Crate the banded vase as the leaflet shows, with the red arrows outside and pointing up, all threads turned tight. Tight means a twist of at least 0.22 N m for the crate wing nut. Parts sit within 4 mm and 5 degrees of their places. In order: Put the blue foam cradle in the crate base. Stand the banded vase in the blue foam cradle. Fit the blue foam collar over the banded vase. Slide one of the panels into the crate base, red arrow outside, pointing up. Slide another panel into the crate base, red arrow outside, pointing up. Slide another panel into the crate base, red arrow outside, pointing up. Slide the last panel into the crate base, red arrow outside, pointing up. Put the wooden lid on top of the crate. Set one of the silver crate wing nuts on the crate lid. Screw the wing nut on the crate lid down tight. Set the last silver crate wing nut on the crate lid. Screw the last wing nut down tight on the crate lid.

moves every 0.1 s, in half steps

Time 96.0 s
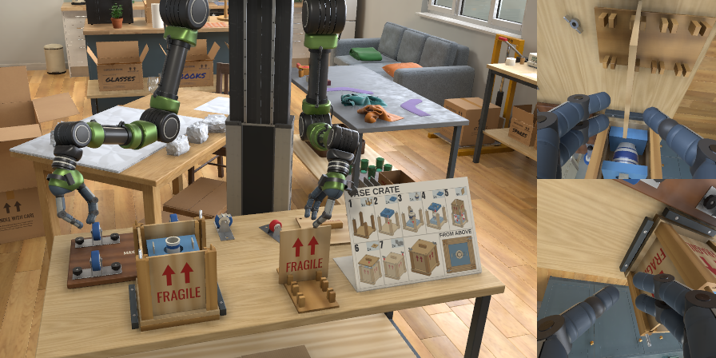C524 R378678580540588476570487570013t500484645i512515647m488515646e412642679 L534685604459591496525507403030t500524645i512477647m488477646e539649707

L502528503
L502540503m500504500
L502540503t500495500i500506499m500504500
L501534502t500495500i500506499m500504500
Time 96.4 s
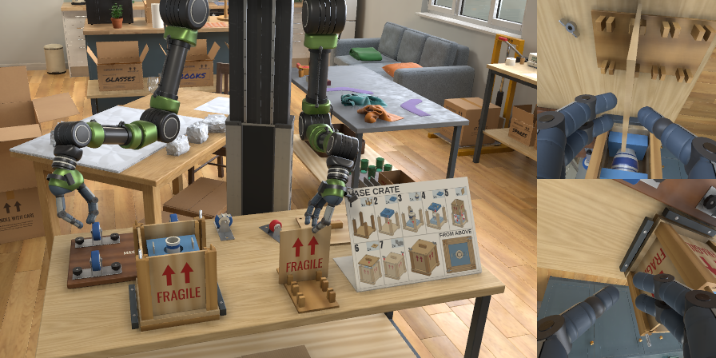C524 R378678580540588476570487570013t500484645i512515647m488515646e412642679 L534691604459591496524507403019t500518645i512484647m488481646e539649707

L501528502i500506500m500504500
L501518502t500495500m500504500
Lt500495500i500504500m500504500
Li500505500m500504500
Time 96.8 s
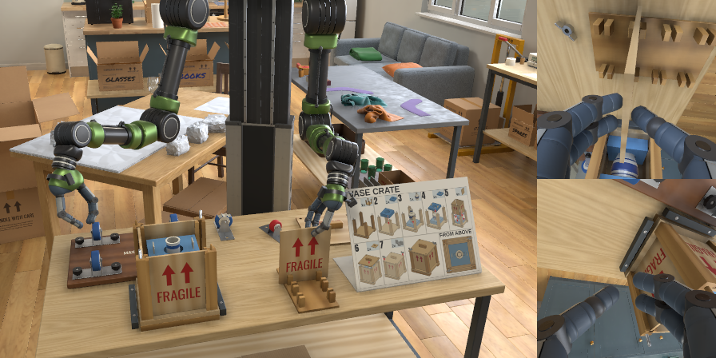C524 R378678580540588476570487570013t500484645i512515647m488515646e412642679 L534694604459591496524507403008t500513645i512489647m488486646e539649708

Lt500495500i500505500m500504500
Lt500495500i500505500m500505500
Lt500501500i500500499
Lt500501500i500500499m500505500
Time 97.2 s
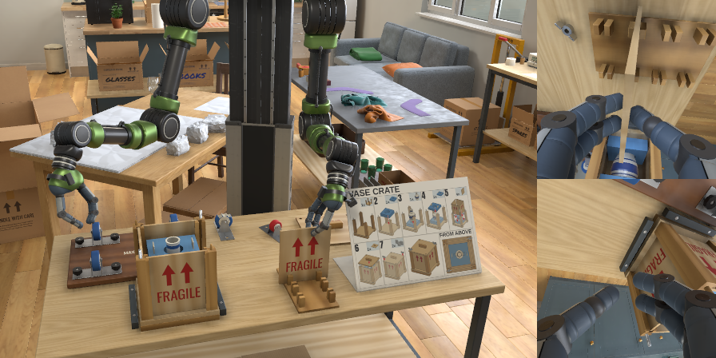C524 R378678580540588476570487570013t500484645i512515647m488515646e412642679 L534694604459591496525507403003t500510646i512490647m488489647e539649708

Lt500494498i500505498m500503499
Lt500483492i500513495m500508496
Lt500475486i500520491m500515492
Lt500474484i500522489m500519490
Lt500475486
L504498502t500476486
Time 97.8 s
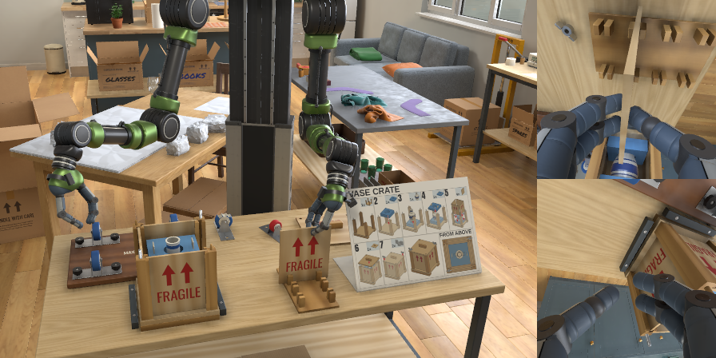C524 R378678580540588476570487570013t500484645i512515647m488515646e412642679 L534694604459591496525507403000t500508644i512491647m488491646e539649708

Li500522489
hold
hold
hold
R501488509497498499500t500493500i500507500m500506500 L501484502
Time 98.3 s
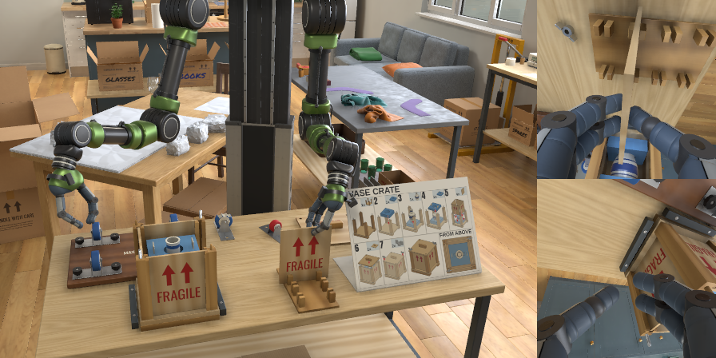C524 R378678580540588476570487570013t500484645i512515647m488515646e412642679 L534694604459591496525507403000t500508644i512492647m488491646e539649708

R501476518495498499500 L500466500
R499460531488500500500 L494436494
R501450541484500500500 L486410488500496500500
R500436551479500500500 L471386471500490500500
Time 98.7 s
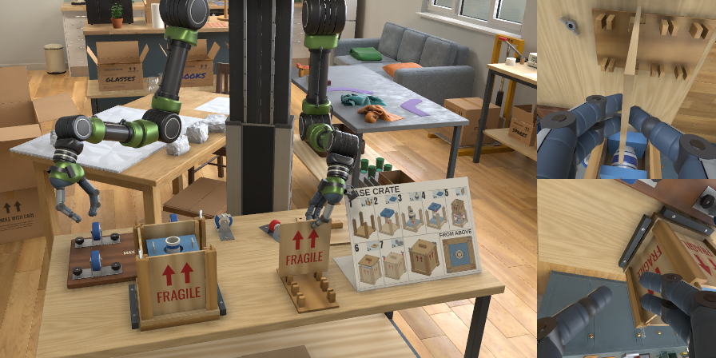C524 R378673583540587472570490571026t500478645i512521647m488521646e413644682 L534686603459591496525507403000t500508644i512492647m488491646e539649706

R499426558475500501500 L456376456499484503500
R500420563472498500500 L437376449499480503500
R500420563470498501500 L418382448499478503500
R499424558472498500500 L399394455499476503500t500477487
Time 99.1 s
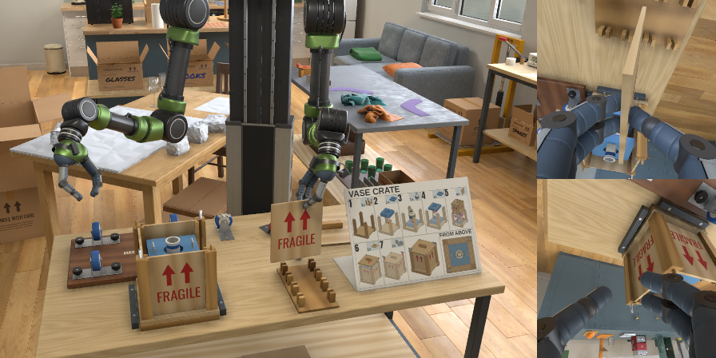C524 R377661592540582460570501571026t500478645i512521647m488521646e417647691 L525667595459591492534507406000t500508644i512492646m488491646e541650695

R500434551477500500500 L384406464499474503500
R501446541483500498500 L369420475499472503500
R500460532488500500500 L360432483499470503500
R500474521 L354440488498470504500
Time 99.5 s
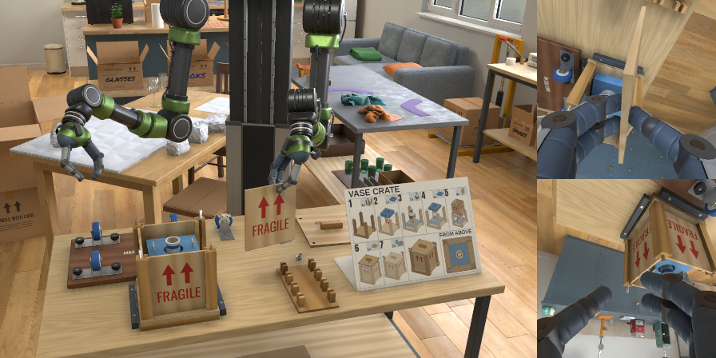C524 R377652599540577451570509571026t500478645i512521647m488521646e419648697 L508654590460591486546507412000t500508644i512492646m488491646e537649683

L352446492498470504500
L351450495498470504500
L350454498498470504500i500523488
L351456499499470503500
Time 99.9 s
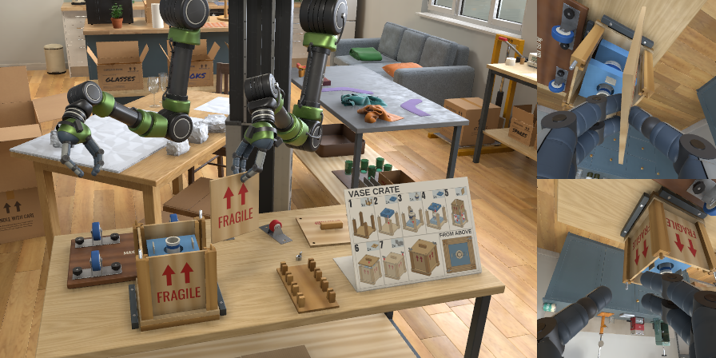C524 R377650600540577450570510571026t500478645i512521647m488521646e419648697 L484646587462590479560507421000t500508644i512492646m488491646e526645673

L351456499499470503500
L351456499499470503500
L349456500497472502500
L351456499497472502500
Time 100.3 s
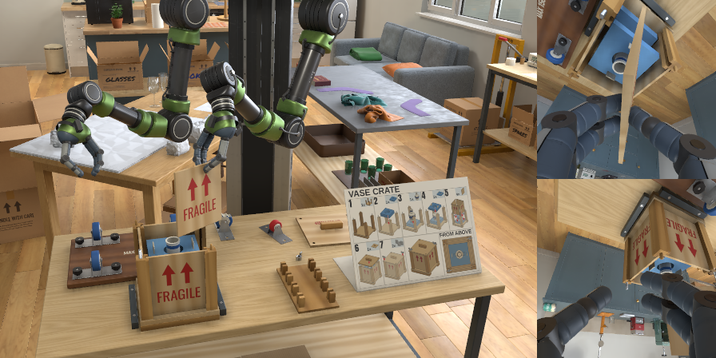C524 R377650600540577450570510571026t500478645i512521647m488521646e419648697 L457638586466589471574507433000t500508644i512492646m488491646e510639665

R504498502 L351456499497474502500
L356456499499476503500
L363458499499478503500
L386464500498484501500
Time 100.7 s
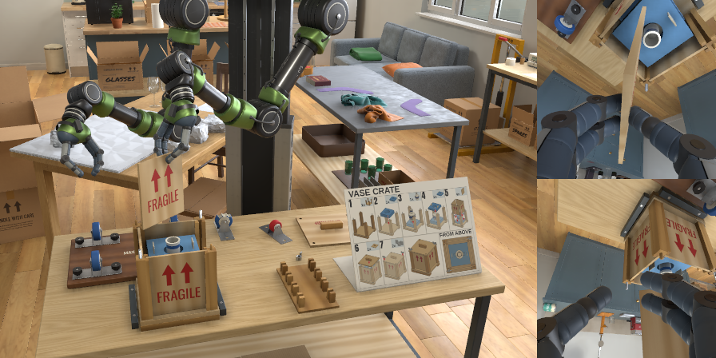C524 R377650600540577450570510571026t500478645i512521647m488521646e419648698 L433632585470589466583507445000t500508644i512492646m488491646e492627659

L412472501498488501500
L448482503
hold
hold
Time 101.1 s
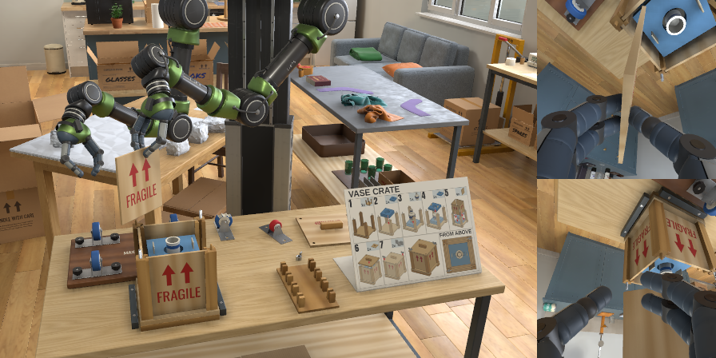C524 R377650600540577450570510571026t500478645i512521647m488521646e420648698 L421629584471589464586507449000t500508644i512492646m488491646e484620658

Lt500478488
hold
hold
B499498503
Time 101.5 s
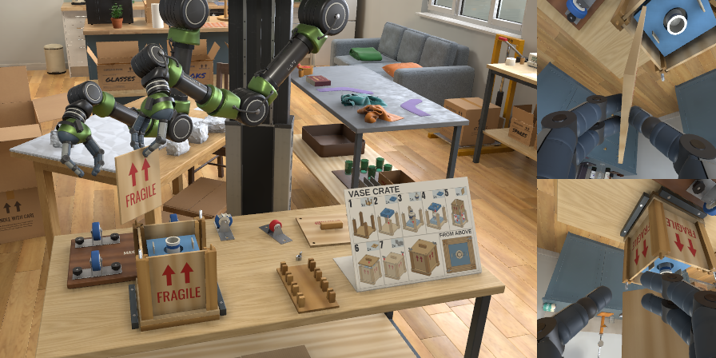C524 R377650600540577450570510571026t500478645i512521647m488521646e419648698 L421629584471589464586507449000t500508645i512492646m488491646e484619658

B497492510
B494483522
B490474534
B487466545
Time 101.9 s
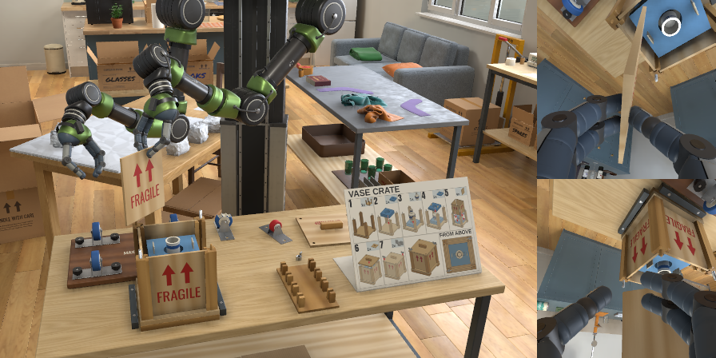C524 R379650597542577452567510574026t500478645i512521647m488521646e415648697 L423629583472589463588507453000t500508645i512492646m488491646e482619661

B485459554
B483452563
B481447569
B481444574
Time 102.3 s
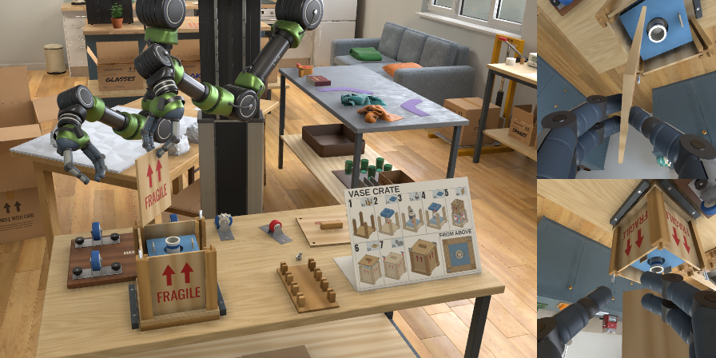C524 R384650588551577461551510585026t500478645i512521647m488521646e402648693 L430629583481589458595507471000t500508645i512492646m488491646e474619669

Li500524487 B481442577
B481441578
L503498501 B480441577
B481443575
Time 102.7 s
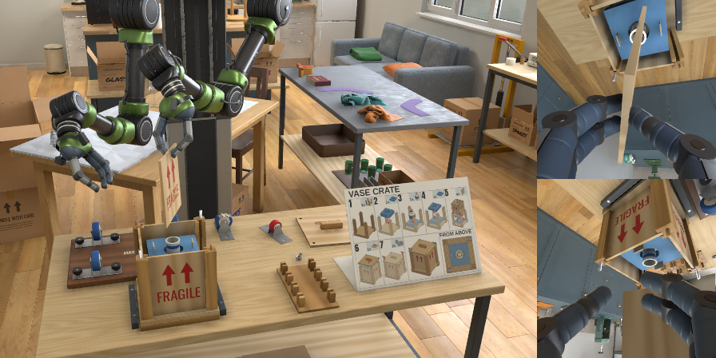C524 R393650578559577474530510595026t500478645i512521647m488521646e387648684 L439629584491589455600507493000t500508645i512492646m488491646e462619677

B482447570
B483452564
B485458556
B487465547
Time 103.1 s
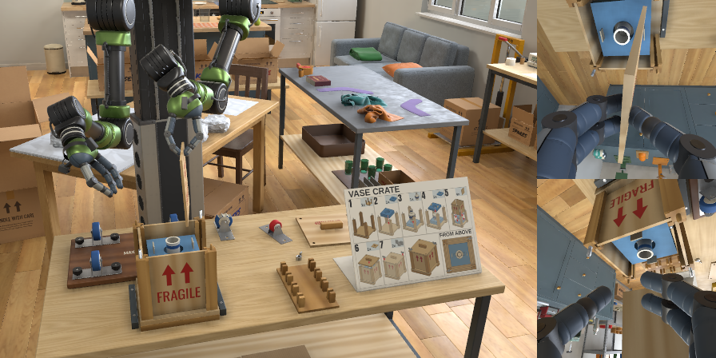C524 R402650571563576485511510599026t500478645i512521647m488521646e376648674 L446629586500589454599507513000t500508645i512492646m488491646e452619682

B490474535
B493482524
B497491513
hold
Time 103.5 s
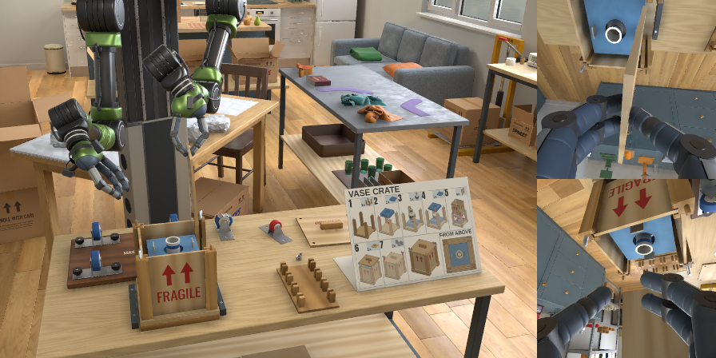C524 R407650569564577490503510599026t500478645i512521647m488521646e372648669 L450629587503589454598507521000t500508645i512492646m488491646e447620684

hold
hold
Lt500479489m500519490
hold
